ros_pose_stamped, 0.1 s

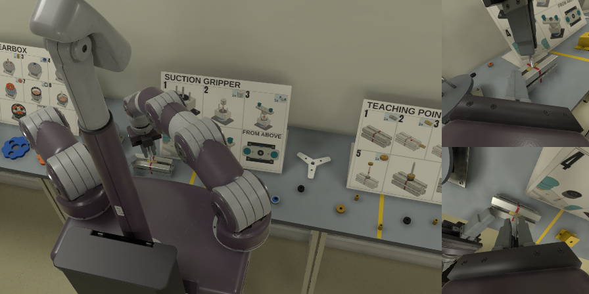R 417 199 99, 0 -1 -100, 55 -83 1, 16. L 398 259 63, 85 -49 -20, -53 -71 -47, 0. Base. Camera -501 -326 1417, 59 18 -79, 24 -97 -5
right_pose: {position: {x: 0.4171, y: 0.1993, z: 0.0989}, orientation: {x: 0.958, y: 0.288, z: -0.001, w: 0.004}}
right_gripper: {position: 0.0162}
left_pose: {position: {x: 0.3982, y: 0.2587, z: 0.0625}, orientation: {x: 0.677, y: -0.380, z: 0.631, w: 0.009}}
left_gripper: {position: 0.0000}
base: {forward: 0.0000, left: 0.0000, turn_left: 0.000}

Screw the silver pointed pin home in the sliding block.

right_pose: {position: {x: 0.4177, y: 0.1996, z: 0.0991}, orientation: {x: 0.956, y: 0.295, z: 0.000, w: 0.005}}
left_pose: {position: {x: 0.3988, y: 0.2585, z: 0.0562}, orientation: {x: 0.684, y: -0.383, z: 0.620, w: 0.009}}
base: {forward: 0.0001, left: -0.0002, turn_left: 0.000}
